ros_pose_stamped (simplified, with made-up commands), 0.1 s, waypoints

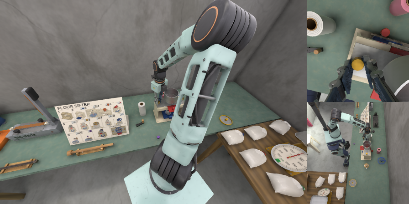R 418 -213 180, 1 0 -100, 21 -98 0, 24. Base. Camera -13 93 728, 59 -36 -73, -52 -85 0
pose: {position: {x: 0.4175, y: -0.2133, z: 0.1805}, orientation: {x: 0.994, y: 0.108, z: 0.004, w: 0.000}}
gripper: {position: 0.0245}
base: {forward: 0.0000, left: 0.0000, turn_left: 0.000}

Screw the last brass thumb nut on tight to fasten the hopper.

pose: {position: {x: 0.4198, y: -0.2135, z: 0.1795}, orientation: {x: 0.992, y: -0.127, z: 0.004, w: -0.002}}
gripper: {position: 0.0146}
base: {forward: 0.0002, left: 0.0003, turn_left: 0.000}
